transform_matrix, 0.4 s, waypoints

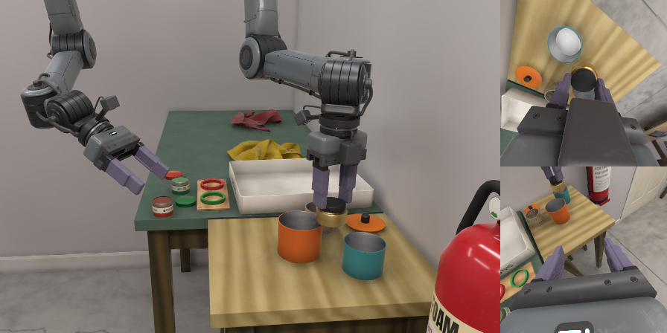R 356 6 156, 39 74 -55, 88 -47 0, 74. L 443 342 143, 0 0 -100, 37 -93 0, 47. Base. Camera 1159 114 464, -94 10 -34, 10 99 1
right matrix: 0.256 0.883 0.393 0.356 0.481 -0.470 0.740 0.006 0.838 0.000 -0.545 0.156; gripper: 0.074
left matrix: 0.929 0.370 -0.002 0.443 0.370 -0.929 -0.002 0.342 -0.002 0.001 -1.000 0.143; gripper: 0.047
base: 0.000 0.000 0.000

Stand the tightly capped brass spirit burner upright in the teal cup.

right matrix: 0.257 0.883 0.393 0.356 0.480 -0.470 0.741 0.007 0.839 -0.002 -0.545 0.156
left matrix: 0.865 0.502 0.000 0.461 0.502 -0.865 0.000 0.404 0.000 0.000 -1.000 0.120; gripper: 0.037
